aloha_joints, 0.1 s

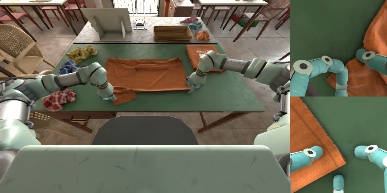R joints 84 51 -103 93 -122 86 -11, 507 -330 816, 0 -3 -100, -87 -50 1, 58, tips 0 -37 146, 32 18 146, -32 18 147. L joints 66 48 -83 117 -143 108 36, 416 230 816, -1 2 -100, 100 5 -1, 18, tips 0 39 147, 5 2 136, -5 3 135. Torso joints 354. Base. Head 0 58. Camera 93 0 1374, 53 0 -85, 0 -100 0
[1.159, 0.845, -1.445, 2.037, -2.499, 1.884, 0.628, 0.13, 0.000, 0.039, 0.147, 0.005, 0.002, 0.136, -0.005, 0.003, 0.135, 1.459, 0.890, -1.806, 1.619, -2.125, 1.505, -0.196, 0.41, 0.000, -0.037, 0.146, 0.032, 0.018, 0.146, -0.032, 0.018, 0.147, 0.354, 0.000, 0.000, 0.000, -0.001, 1.012]

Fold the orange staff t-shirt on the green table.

[1.158, 0.839, -1.446, 2.027, -2.494, 1.885, 0.624, 0.39, 0.000, 0.041, 0.146, 0.036, -0.019, 0.147, -0.036, -0.021, 0.147, 1.457, 0.885, -1.810, 1.614, -2.124, 1.510, -0.199, 0.39, 0.000, -0.035, 0.147, 0.030, 0.017, 0.146, -0.028, 0.017, 0.146, 0.354, 0.000, 0.000, 0.000, -0.003, 1.010]
